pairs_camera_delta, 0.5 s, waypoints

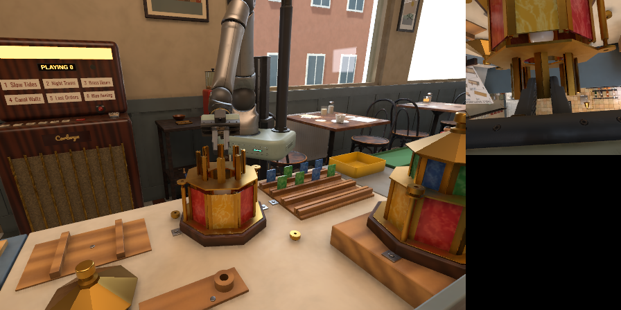R -32 -15 647, 4 75 -66, 100 -3 3, 17. Base. Camera 362, -2 -95 -32

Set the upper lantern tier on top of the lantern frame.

position x=+0 y=+11 z=+4 rotation rx=-0.4 ry=-0.3 rz=-0.4 grip=-17 | base forward=+0 left=+0 turn_left=+0.0
